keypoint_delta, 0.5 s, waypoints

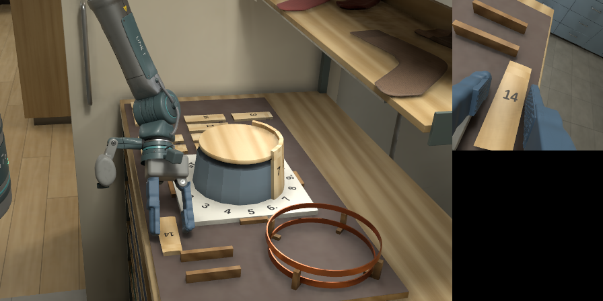R -101 662 928, 8 72 -69, -96 -12 -24, 49. Base. Camera 701, 2 46 89, 100 -5 0

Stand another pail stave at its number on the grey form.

R495456634409507487428511553 B500500500
